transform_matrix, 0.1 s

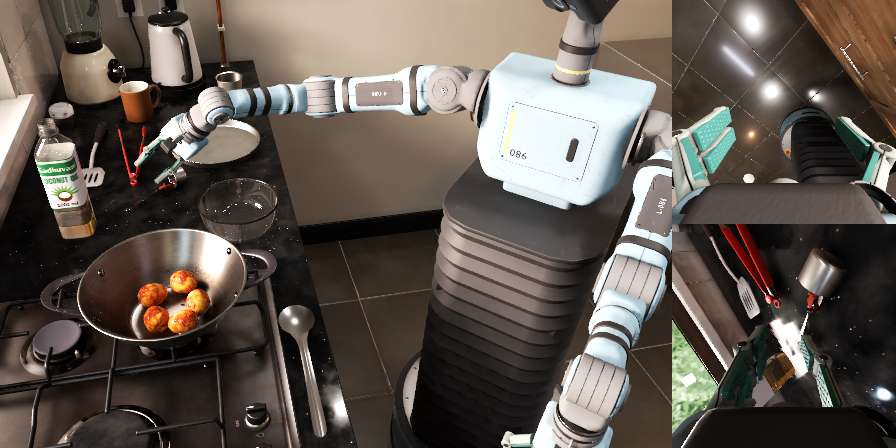R 364 -769 85, 31 -63 -71, -7 73 -68, 42. L 552 212 -15, 0 0 -100, 0 -100 0, 120. Camera 1098 182 793, -67 -42 -61, -54 84 1
right matrix: -0.948 -0.067 0.312 0.364 -0.260 0.729 -0.633 -0.769 -0.185 -0.681 -0.709 0.085; gripper: 0.042
left matrix: 1.000 0.000 0.000 0.552 0.000 -1.000 0.001 0.212 0.000 -0.001 -1.000 -0.015; gripper: 0.120

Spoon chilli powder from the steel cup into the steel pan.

right matrix: -0.972 0.043 0.229 0.344 -0.103 0.803 -0.587 -0.767 -0.209 -0.594 -0.776 0.082; gripper: 0.060
left matrix: 1.000 0.000 0.000 0.552 0.000 -1.000 0.001 0.211 0.000 -0.001 -1.000 -0.015
